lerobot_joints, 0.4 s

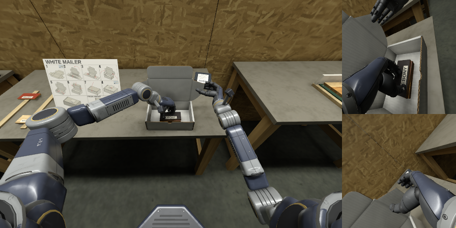R joints 42 29 -53 91 5 -23 105, 665 -169 188, 71 70 -9, 70 -71 0, 66, tips 15 7 125, 21 87 126, 4 87 126, -13 88 122, -27 87 110. L joints 24 77 -91 69 87 -47 -13, 587 16 53, 0 -1 -100, -57 82 -1, 32, tips 15 -23 124, 21 -70 125, 4 -70 125, -13 -70 122, -28 -72 110. Torso joints 531. Base. Head 0 48. Camera 109 0 591, 67 0 -74, 0 -100 0
{"right_j1.pos": 42.2, "right_j2.pos": 28.9, "right_j3.pos": -53.1, "right_j4.pos": 90.9, "right_j5.pos": 4.5, "right_j6.pos": -23.1, "right_j7.pos": 105.3, "right_grip.pos": 68, "right_thumb_x.pos": 15.2, "right_thumb_y.pos": 6.6, "right_thumb_z.pos": 124.5, "right_index_x.pos": 20.7, "right_index_y.pos": 86.9, "right_index_z.pos": 125.7, "right_middle_x.pos": 3.8, "right_middle_y.pos": 87.3, "right_middle_z.pos": 125.7, "right_ring_x.pos": -12.8, "right_ring_y.pos": 87.8, "right_ring_z.pos": 121.9, "right_little_x.pos": -27.1, "right_little_y.pos": 86.8, "right_little_z.pos": 109.9, "left_j1.pos": 24.2, "left_j2.pos": 76.9, "left_j3.pos": -91.0, "left_j4.pos": 68.9, "left_j5.pos": 86.6, "left_j6.pos": -47.4, "left_j7.pos": -13.4, "left_grip.pos": 33, "left_thumb_x.pos": 15.0, "left_thumb_y.pos": -22.6, "left_thumb_z.pos": 124.1, "left_index_x.pos": 20.9, "left_index_y.pos": -69.6, "left_index_z.pos": 125.5, "left_middle_x.pos": 3.9, "left_middle_y.pos": -69.6, "left_middle_z.pos": 125.3, "left_ring_x.pos": -12.6, "left_ring_y.pos": -70.1, "left_ring_z.pos": 121.5, "left_little_x.pos": -27.5, "left_little_y.pos": -72.1, "left_little_z.pos": 109.6, "t1.pos": 530.8, "forward.pos": 0.0, "left.pos": 0.0, "turn_left.pos": 0.0, "pan.pos": 0.0, "tilt.pos": 47.9}

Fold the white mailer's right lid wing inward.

{"right_j1.pos": 38.1, "right_j2.pos": 27.7, "right_j3.pos": -50.3, "right_j4.pos": 91.4, "right_j5.pos": 0.7, "right_j6.pos": -24.3, "right_j7.pos": 107.2, "right_grip.pos": 68, "right_thumb_x.pos": 15.4, "right_thumb_y.pos": 6.2, "right_thumb_z.pos": 124.5, "right_index_x.pos": 20.7, "right_index_y.pos": 86.8, "right_index_z.pos": 125.7, "right_middle_x.pos": 3.8, "right_middle_y.pos": 87.2, "right_middle_z.pos": 125.8, "right_ring_x.pos": -12.8, "right_ring_y.pos": 87.6, "right_ring_z.pos": 121.9, "right_little_x.pos": -27.6, "right_little_y.pos": 89.8, "right_little_z.pos": 108.6, "left_j1.pos": 24.3, "left_j2.pos": 75.2, "left_j3.pos": -91.7, "left_j4.pos": 68.2, "left_j5.pos": 86.1, "left_j6.pos": -46.1, "left_j7.pos": -14.5, "left_grip.pos": 33, "left_thumb_x.pos": 15.0, "left_thumb_y.pos": -22.5, "left_thumb_z.pos": 125.0, "left_index_x.pos": 20.9, "left_index_y.pos": -68.6, "left_index_z.pos": 125.5, "left_middle_x.pos": 3.9, "left_middle_y.pos": -69.3, "left_middle_z.pos": 125.5, "left_ring_x.pos": -12.6, "left_ring_y.pos": -70.0, "left_ring_z.pos": 121.6, "left_little_x.pos": -27.4, "left_little_y.pos": -71.9, "left_little_z.pos": 109.6, "t1.pos": 529.6, "forward.pos": 0.0, "left.pos": 0.0, "turn_left.pos": 0.0, "pan.pos": 0.0, "tilt.pos": 47.9}
